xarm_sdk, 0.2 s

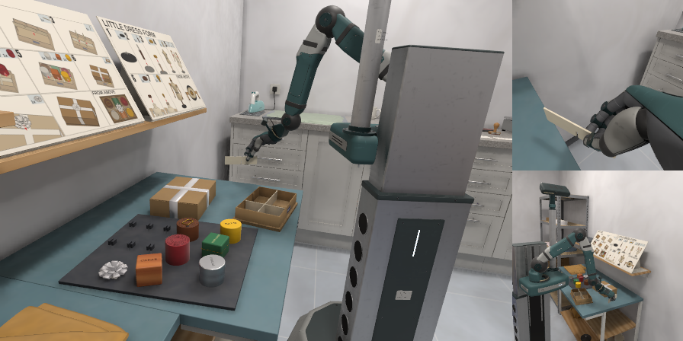R 338 461 103, -21 52 -83, 96 28 -7, 0, tips 16 40 124, 22 52 122, 6 51 120. Base. Camera -908 509 439, 95 -6 -30, -5 -100 6
arm.set_servo_cartesian([337.5, 460.9, 103.4, -175.5, -33.9, 104.0])
arm.set_gripper_position(0)
arm.move_thumb(16.4, 39.7, 124.4)
arm.move_index(22.5, 51.9, 122.1)
arm.move_middle(5.9, 51.4, 120.2)
base.move(0.0, 0.0, 0.0)

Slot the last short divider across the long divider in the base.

arm.set_servo_cartesian([336.9, 461.2, 103.6, -175.6, -33.9, 104.1])
arm.move_thumb(17.6, 56.9, 117.0)
arm.move_index(20.8, 42.7, 117.5)
arm.move_middle(5.1, 42.8, 114.6)
base.move(-57.8, 1.7, -3.8)
